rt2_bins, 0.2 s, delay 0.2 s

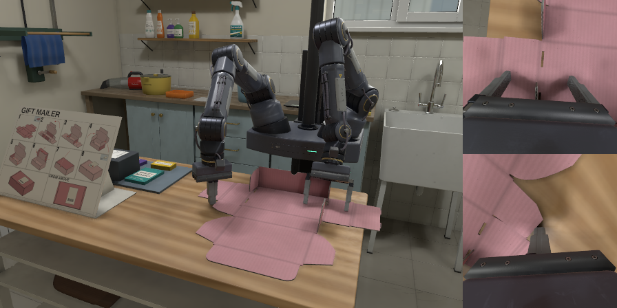R 622 -159 19, 0 -1 -100, 71 -71 1, 0. L 506 166 18, 49 1 -87, 1 -100 0, 110. Base. Camera 1515 273 498, -88 -36 -32, -39 92 1

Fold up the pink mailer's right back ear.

0 128 133 138 128 128 128 255 128 128 128 128 128 128 0 128 128 128
